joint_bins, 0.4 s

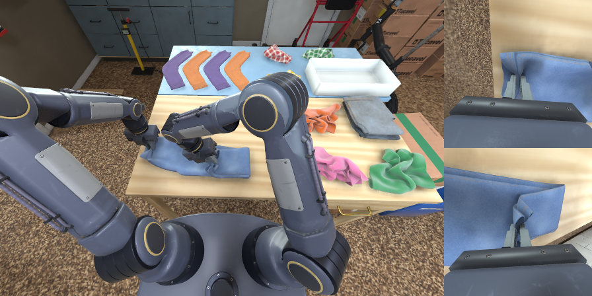R joints -45 58 5 89 -34 76 71, 365 48 834, -1 -45 -89, -1 -89 45, 8. L joints 18 27 6 106 -31 47 9, 434 312 820, 1 -1 -100, 0 -100 1, 9. Torso joints 438. Base. Camera 42 4 1438, 54 2 -84, 3 -100 0

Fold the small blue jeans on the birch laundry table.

142 106 135 151 131 95 122 117 128 128 128 128 128 128 128 9 128 128 128 128
